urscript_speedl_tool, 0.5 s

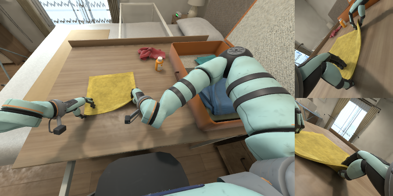R -56 406 260, -29 92 27, -23 -34 91, 1, tips 13 34 104, 18 47 106, 3 48 105. L -256 416 198, 7 100 4, -39 6 -92, 42, tips 12 -12 104, 18 -65 105, 3 -67 105. Base. Head -9 46. Camera 430, 2 83 55, 100 -3 0

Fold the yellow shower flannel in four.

speedl(in_tool([0.000, 0.000, 0.001, 0.00, 0.00, 0.00]), a=5) # right
rq_move(255) # right
set_thumb([0.000, 0.000, 0.000]) # right
set_index([0.000, 0.000, 0.000]) # right
set_middle([0.000, 0.000, 0.000]) # right
speedl(in_tool([-0.002, -0.007, 0.000, 0.00, 0.00, 0.00]), a=5) # left
rq_move(232) # left
set_thumb([0.001, -0.028, -0.005]) # left
set_index([0.000, 0.023, -0.004]) # left
set_middle([0.000, 0.017, -0.002]) # left
set_base([0.000, 0.000, 0.000])
set_head([0.00, 0.00])
